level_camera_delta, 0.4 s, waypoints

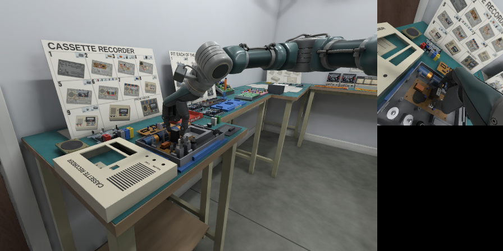R -34 198 511, 0 100 -1, -80 0 61, 20, tips 15 22 125, 16 71 126, 6 43 74, -10 40 66, -21 39 59. Base. Camera 253, 1 34 94, 100 -3 0

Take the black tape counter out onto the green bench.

R500500500500500500489t500508500i500490500m500500500r500500500l500500500 B500500500
